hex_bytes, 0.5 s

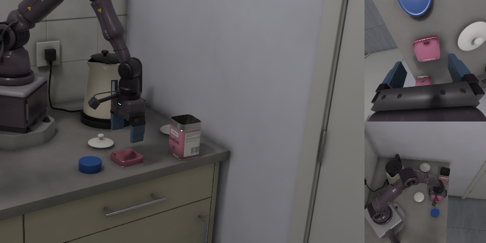R -112 650 1600, 0 100 0, -59 0 81, 94. Camera 744, 2 36 93, 100 -7 0

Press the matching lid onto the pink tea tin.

8097E79837F78057D4000
